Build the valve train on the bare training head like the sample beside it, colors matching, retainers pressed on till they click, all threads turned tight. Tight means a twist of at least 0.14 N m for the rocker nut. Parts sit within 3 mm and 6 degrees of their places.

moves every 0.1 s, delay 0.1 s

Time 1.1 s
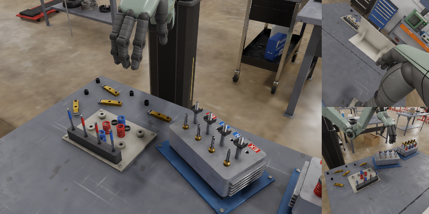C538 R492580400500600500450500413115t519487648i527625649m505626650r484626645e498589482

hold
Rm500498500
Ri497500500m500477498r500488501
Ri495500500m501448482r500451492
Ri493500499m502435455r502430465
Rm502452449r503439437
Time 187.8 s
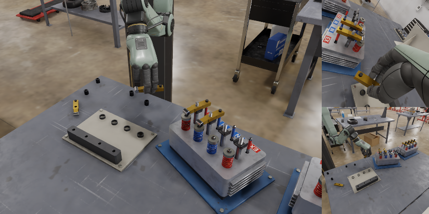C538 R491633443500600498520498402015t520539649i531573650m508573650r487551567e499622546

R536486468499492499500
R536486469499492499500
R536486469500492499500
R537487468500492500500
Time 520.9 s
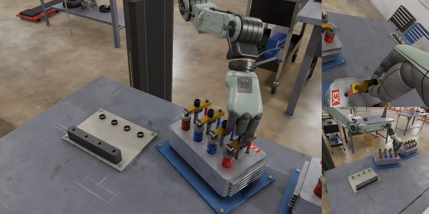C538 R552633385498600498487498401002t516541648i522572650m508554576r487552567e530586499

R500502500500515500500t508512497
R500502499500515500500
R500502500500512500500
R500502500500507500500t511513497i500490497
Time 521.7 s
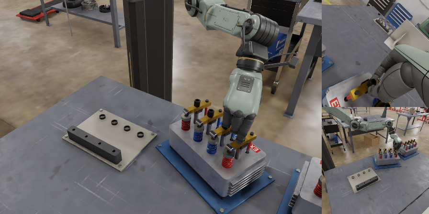C538 R551632385498600498460497408003t517540649i521571650m508554575r487552567e534582497

Rt500501500i500499500
Rt500499500i500501500
hold
Rt501499500i500501500
Ri500501500
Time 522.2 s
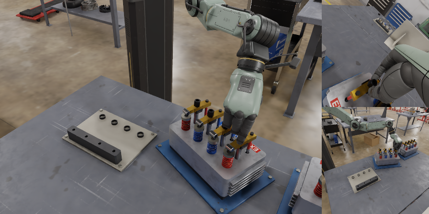C538 R551633385498600498460497409006t516538649i521572650m508554575r487552567e534582497

Rt502497500i500503500
Ri500504500
hold
Ri499503500
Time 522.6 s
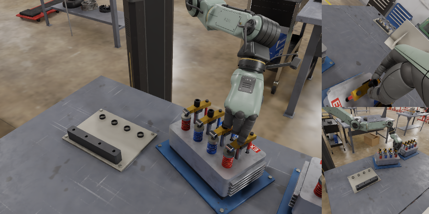C538 R552633385498600498460497409010t517535649i521575650m508554575r487552567e535582497

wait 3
R500500500t502503500i499503501m500499514r500497512
Rt502507500i500498501
hold
Rt501503500i501495500
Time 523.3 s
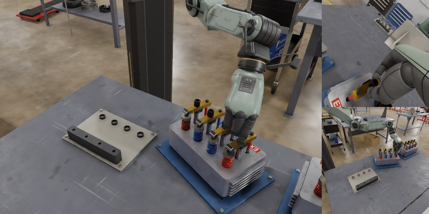C538 R552633385498600498460498408009t518537649i520578650m508552586r487549576e535582497

Rt501501499i501493499r500500501
Ri501493500
hold
Rt501507499i500497499
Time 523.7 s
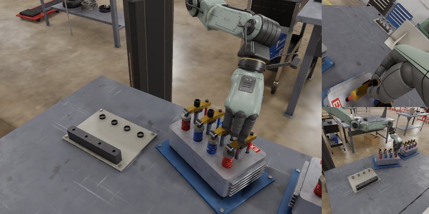C538 R552632384498600498460497408007t519537649i521573651m508553589r487549579e535582497

Rt502512497i501494497m500500496r500500497
Ri501493497
Rr500500496
Rm500500496r500500497
